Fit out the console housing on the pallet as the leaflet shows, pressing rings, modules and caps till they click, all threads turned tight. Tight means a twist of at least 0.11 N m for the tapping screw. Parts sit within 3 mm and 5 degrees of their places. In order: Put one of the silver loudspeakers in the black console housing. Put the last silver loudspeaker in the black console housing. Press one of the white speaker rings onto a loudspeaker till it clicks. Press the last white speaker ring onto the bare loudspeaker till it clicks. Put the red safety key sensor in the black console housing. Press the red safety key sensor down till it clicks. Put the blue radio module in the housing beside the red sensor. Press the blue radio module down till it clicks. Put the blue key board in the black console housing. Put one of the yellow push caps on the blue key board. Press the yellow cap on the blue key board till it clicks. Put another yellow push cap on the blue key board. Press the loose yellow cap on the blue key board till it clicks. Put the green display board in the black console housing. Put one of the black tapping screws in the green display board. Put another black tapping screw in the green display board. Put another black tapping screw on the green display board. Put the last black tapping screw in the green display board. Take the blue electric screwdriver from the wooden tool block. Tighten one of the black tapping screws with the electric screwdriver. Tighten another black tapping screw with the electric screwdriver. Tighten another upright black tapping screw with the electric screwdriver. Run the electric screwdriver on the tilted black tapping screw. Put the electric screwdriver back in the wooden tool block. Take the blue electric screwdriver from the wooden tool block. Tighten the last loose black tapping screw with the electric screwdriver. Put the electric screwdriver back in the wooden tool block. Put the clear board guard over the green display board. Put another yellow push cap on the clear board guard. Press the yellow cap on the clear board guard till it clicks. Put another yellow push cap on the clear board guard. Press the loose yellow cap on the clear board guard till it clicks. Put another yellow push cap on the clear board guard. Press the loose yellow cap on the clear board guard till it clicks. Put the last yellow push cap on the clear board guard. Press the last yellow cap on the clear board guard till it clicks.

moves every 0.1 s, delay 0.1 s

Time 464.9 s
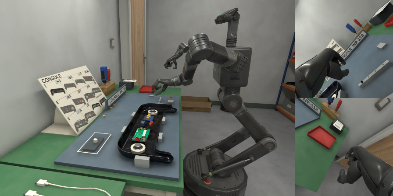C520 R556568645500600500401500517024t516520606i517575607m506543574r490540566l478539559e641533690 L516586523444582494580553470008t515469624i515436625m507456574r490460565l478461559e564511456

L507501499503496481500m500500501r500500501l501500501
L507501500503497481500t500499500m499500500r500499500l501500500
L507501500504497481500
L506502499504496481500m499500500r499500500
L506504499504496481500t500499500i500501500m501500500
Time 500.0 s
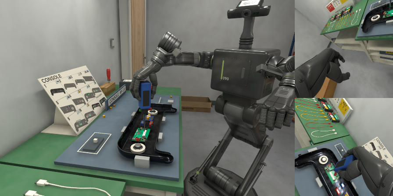C520 R502557405501600501406501466035t515520624i520570626m504571625r488571622l472583610e528527491 L597568367500600501580499559025t515481624i515426625m507456574r490460566l479461560e693502373

hold
hold
hold
hold
hold
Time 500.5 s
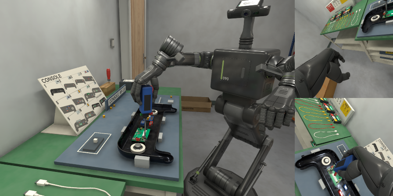C520 R502559404500600500406500466035t515520624i520570626m504571625r488571622l472583610e528528491 L597568368500600500581499559025t515481624i515426625m507456574r490460566l479461560e693502373

hold
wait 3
R500498503
R500498504
hold
hold
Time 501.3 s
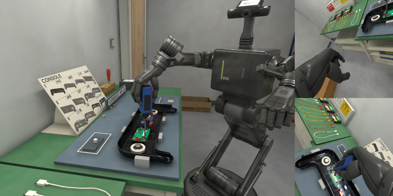C520 R502559404500600500406500466035t515520624i520570626m504571625r488571622l472583610e528528491 L597568367500600500581499559025t515481624i515426625m507456574r490460566l479461560e693502373

hold
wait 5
R499499500501500499500
R498501498501500498500
R499502498
R500502500
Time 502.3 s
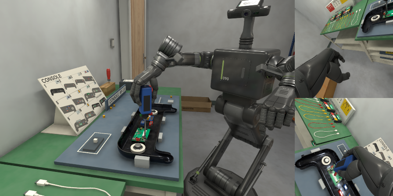C520 R501560404502600501406502466035t515520624i520570626m504571625r488571622l472583610e529528490 L597568367500600500581499559025t515481624i515426625m507456574r490460566l479461560e693502373

R501501502
R501500502e501504500
Re502505498
hold
hold
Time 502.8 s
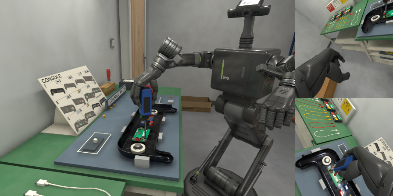C520 R501561404502600501406502466035t515520624i520570626m504571625r488571622l472583610e529529490 L597568368500600500581500559025t515481624i515426625m507456574r490460566l479461560e693502373

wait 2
R500498502
R500501502
R500504502
R501506502
R501507502
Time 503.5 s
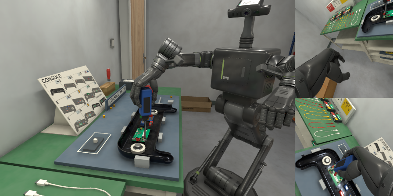C520 R501561403501600500406501466035t515520624i520570625m504570625r488570621l472583610e529530490 L597568368500600500581500559025t515481624i515426625m507456574r490460566l479461560e693501373

R500508502
hold
hold
R499507502t503542484i501477493m500487496r500495499
hold
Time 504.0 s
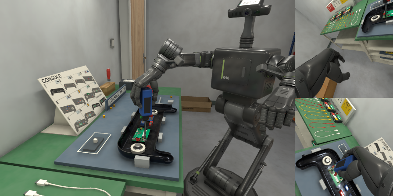C520 R502562403501600500406501465036t513519624i520569625m504570625r488571621l472583610e529530490 L597568368500600500581500559025t515481624i515426625m507456574r490460566l479461560e693501373

hold
R499508502t507543484i498480494
hold
R499508503
Rt511543484r500493498
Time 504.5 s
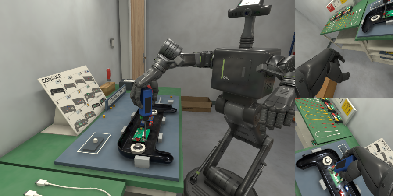C520 R502562403501600500406501465036t510519624i522568625m504571625r488573622l472583610e529530490 L597568368500600500581500559025t515481624i515426625m507456574r490460566l479461560e693501373

hold
R499508503
hold
R499508503
Rt510543483r500495499
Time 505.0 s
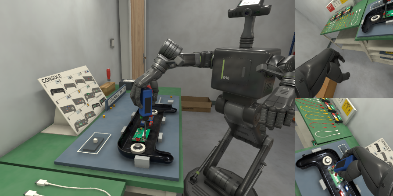C520 R502562403501600500406501465036t513519624i522569625m504571625r488572621l472583610e529530490 L597568368500600500581500559025t515481624i515426625m507456574r490460566l479461560e693501373

hold
R499509503
hold
hold
Rt511542484i499479493
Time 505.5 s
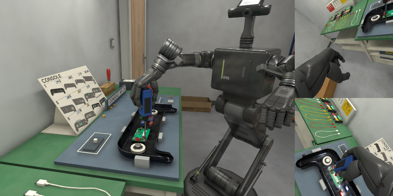C520 R502562403501600500406501465036t513519624i522569626m504571625r488573621l472583610e529530490 L597568368500600500581500559025t515481624i515426625m507456574r490460566l479461560e693501373

R500508503
hold
R500508502
Rt512543483
hold
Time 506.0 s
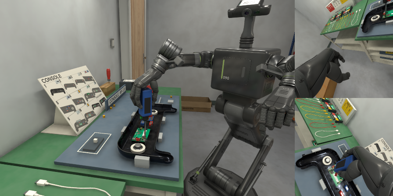C520 R502562403501600500407501464036t513519624i522569625m504571625r488573621l472583610e529530490 L597568368500600500581500559025t515481624i515426625m507456574r490460566l479461560e693501373

hold
R500508502
Rt513543483
R500508502t505541484i498475492r500496500
hold
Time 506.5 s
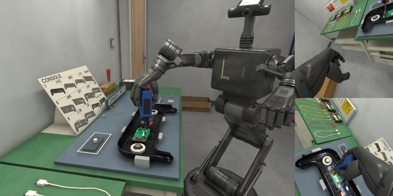C520 R501562403501600500406501465035t522521624i522572626m503570625r488569620l472583610e529530490 L597568368500600500581500559025t515481624i515426625m507456574r490460566l479461560e693501373

Rt498540485
Rr500497500
R500508503
Rt497540485
R500508502
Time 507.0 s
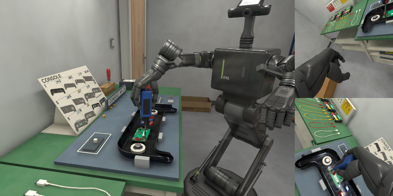C520 R501563403501600500406501465034t523521624i520572626m503569624r487567621l472583610e529531490 L597568368500600500581500559025t515481624i515426625m507456574r490460566l479461560e693501373

Rt496540485r501496499
R500508502
hold
Rt497541485
hold
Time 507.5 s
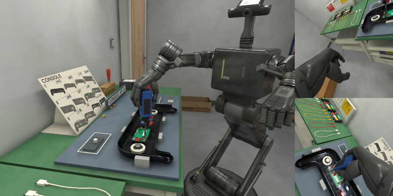C520 R502563403501600500406501465036t515520624i520570625m503570625r488570622l472583610e529531490 L597568368500600500581500559025t515481624i515426625m507456574r490460566l479461560e693501373

Rt512544484i500482494r500491497
R498508505t520545484i500486495
hold
R498508504t522545483r500491498
hold
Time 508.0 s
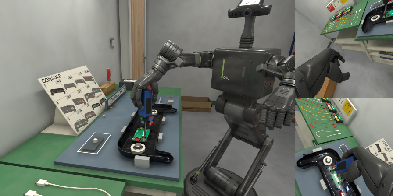C520 R502563403501600500407501464035t504518623i522565625m504571625r488575622l472583610e529531490 L597568368500600500581500559025t515481624i515426625m507456574r490460566l479461560e693501373

Rt523545483i498485495
hold
R498506503t524545482m499485495
R498502503t525546482
R498500503500500499500
R499500503500493500500
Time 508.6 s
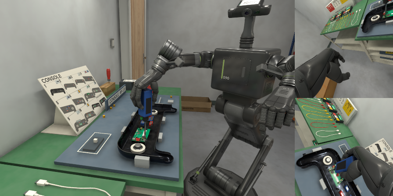C520 R502563403501600501407501463036t507518624i522566625m504571625r487575622l472583610e529531490 L597568368500600500581500559025t515481624i515426625m507456574r490460566l479461560e693501373

R500500503500488500500
R501500502500486500500t521545482i498482494
R501500502500486500500
R502500502500485500500i498479493m500486496r500493498
R502500502500485500500
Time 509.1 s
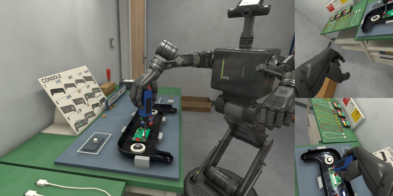C520 R502563404501600501418502443036t517519624i521569625m503570625r487571621l472583610e526532495 L597568368500600500581499559025t515481624i515426625m507456574r490460566l479461560e693501373

R502500502500485500500t510543483i499477493m500488496
R502500502500485499500
R502500502500484499500t504541484i500475492r501497500
R501500502500488500500
R501499502500494500500t498539484r501498500
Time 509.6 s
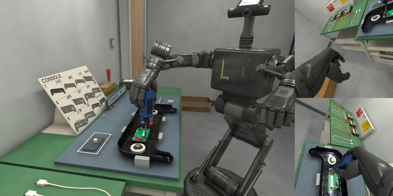C520 R503563404501600501440501420033t528521624i520572626m503568624r487565620l472583610e523533500 L597568367500600500581499559025t515481624i515426625m507456574r490460566l479461560e693502373

R500499502500503499500t496539485r500497500
R499499502500512499500t495539485i500473491r500497500
R500499501500514500500t495540484
Rt495540484m501490496r501496499
hold
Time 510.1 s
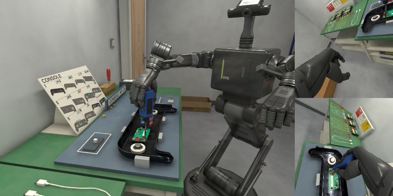C520 R502563404501600500433501426034t524521625i521571626m503568625r487566621l472583610e524533499 L597568367500600500581500559025t515481624i515426625m507456574r490460566l479461560e693502373

Rt496541484i499475491r501494498
hold
hold
R500499502500499499500t495541484i500475492m502489496
R499499502500498499500
R499499502500498499500
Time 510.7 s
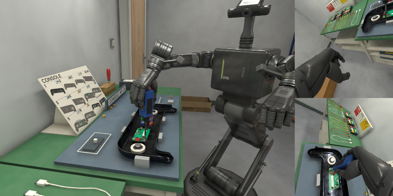C520 R502563404501600501432501427035t522520625i520571625m504569625r488566621l472583610e524533499 L597568367500600500581499559025t515481624i515426625m507456574r490460566l479461560e693502373

Rt494541484
hold
hold
hold
R500495501t495541484i500476492e499502498 Le501507500
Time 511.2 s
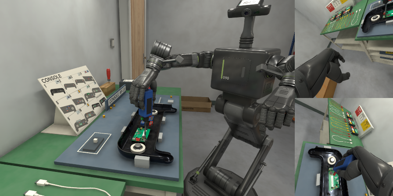C520 R502563404502600501433502426035t519520625i521570625m504569625r488568622l472583610e524533499 L597568368500600500581499559025t515481624i515426625m507456574r490460566l479461560e693502373

R500493501
R501492501
hold
Ri499478493
hold
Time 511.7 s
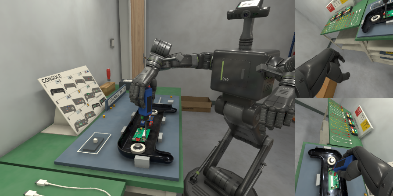C520 R503561404502600501433502426036t516519625i522569625m504570625r488570622l472583610e524533499 L597568367500600500581500559025t515481624i515426625m507456574r490460566l479461560e694503373

hold
hold
hold
hold
R501489502
R500481502
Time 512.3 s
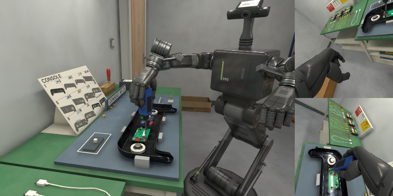C520 R502561404502600501433502426036t515519625i522569625m504570625r488570622l472583610e524533499 L597568367500600500581499559025t515481624i515426625m507456574r490460566l479461560e694503373

R500476502
R501480502
R501486502m500488496r501490496
R500494502
hold
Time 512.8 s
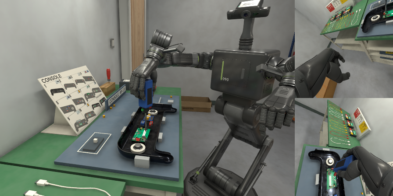C520 R503553404502600501433502426036t515519625i522569625m504570625r488570622l472583610e524528498 L597568367500600500581499559025t515481624i515426625m507456574r490460566l479461560e694503373

hold
Rr501491497
B498497502
B491489509
B481478518
B473468527
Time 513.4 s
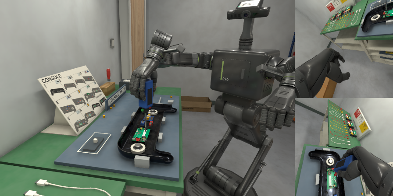C520 R503553404502600501434502425036t515519625i522569625m504570625r488570621l472583610e524528499 L598569368500600501580499560025t515481624i515426625m507456574r490460566l479461560e695503376

B467460533
B463456536
Rt501542484r501491497 B462454537
B465458535
B471465530
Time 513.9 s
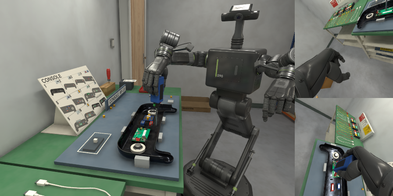C520 R516553418502600501443502418036t515519625i522570625m504570625r488570621l472583610e525528513 L614568394500600500572500569025t515481624i515426625m507456574r490460566l479461560e710503412

B479474522
B487484513
hold
hold
hold
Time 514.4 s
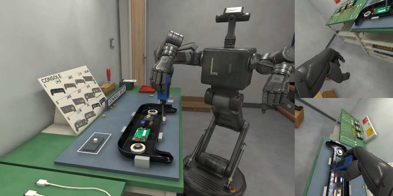C520 R522553426502600501449501414036t515519625i522570625m504570625r488570621l472583610e525528521 L622568409500600500567500574025t515481624i515426625m507456574r490460566l479461560e716503433

hold
hold
hold
hold
Rt502542484
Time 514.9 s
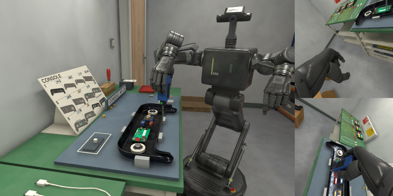C520 R522553425502600501449502414036t515519625i522570625m504570625r488570621l472583610e525528521 L622568408500600500567500574025t515481624i515426625m507456574r490460566l479461560e716503433

hold
hold
hold
R496486509500501500500
R491476517500503500500
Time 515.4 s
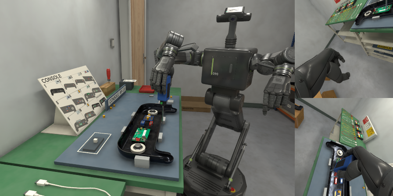C520 R522553425502600501449502414036t516519625i522570625m504570625r488570621l472583610e525528521 L622568407500600501567499574025t515481624i515426625m507456574r490460566l479461560e716503433

R483471530499506500500
R477476541500509500500
R470484549500511500500
R469492552500512500500
R468498554500512500500
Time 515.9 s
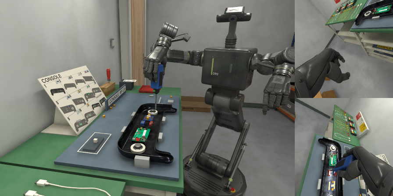C520 R512543442501600501438501421036t516519625i522570625m504570625r488570621l472583610e516524537 L622568408500600501567500574025t515481624i515426625m507456574r490460566l479461560e716503433

R469499554501512500500
R469499554501512500500
R469498553500512500500
R469498553500512500500
R469498553500511500500
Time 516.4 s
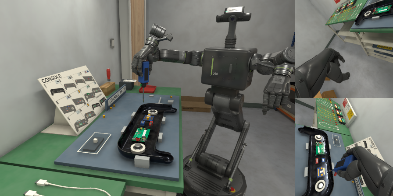C520 R496543468501600500423501436036t516519625i522570625m504570625r488570621l472583610e509526559 L622568408500600501567499574025t515481624i515426625m507456574r490460566l479461560e716503433

R469498554501511500500
R469498553501512499500
R470498553500512500500
R469498553500512500500
R470498553500512500500
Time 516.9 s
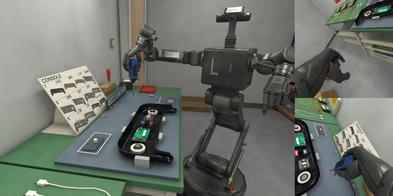C520 R482543492502600500413502451036t516519625i522570625m504570625r488570621l472583610e508528576 L622568408500600500567499574025t515481624i515426625m507456574r490460566l479461560e716503433

R470498553501512500500
R470498553501512500500
R470498552501511500500
R469498553500512500500t503542484
R469498553500512501500
